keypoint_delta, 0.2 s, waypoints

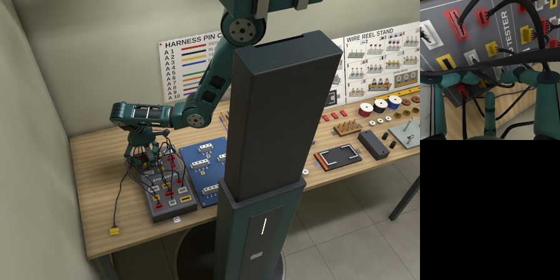R -216 1079 839, 11 93 -36, -48 -27 -83, 38, tips 0 -27 135, 24 14 136, -23 13 136. Base. Camera 1924, 1 75 67, 100 -2 0

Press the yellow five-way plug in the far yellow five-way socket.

R499502505499497485503496494t500497502i493496497m507496497 B500500500
